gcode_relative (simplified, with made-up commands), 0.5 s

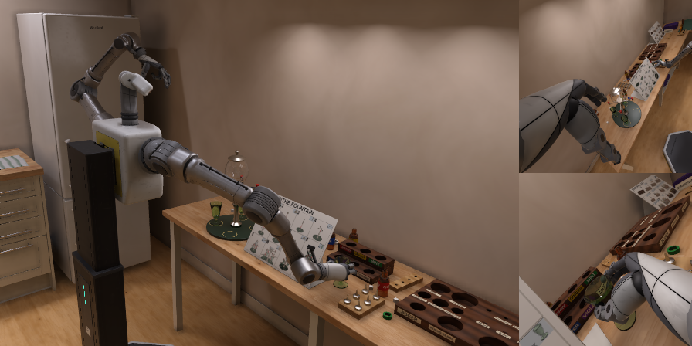R 640 -611 894, 81 47 -34, 51 -86 0, 47, tips 13 19 134, 25 84 136, 7 81 135, -11 46 60. L 343 351 1523, -9 -15 -98, -85 53 0, 99, tips 9 6 133, 26 -109 135, 7 -109 135, -11 -44 72. Base. Camera -669 -1614 1782, 62 72 -30, 76 -64 3

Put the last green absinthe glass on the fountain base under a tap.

T1 G91 G1 X-40.8 Y-24.4 Z49.6 A0.0 B0.1 C2.5 S32.8
T1 M100 (thumb) 0.0 0.0 -1.0
T2 G91 G1 X0.1 Y0.0 Z0.0 A0.0 B0.0 C0.0 S99.5
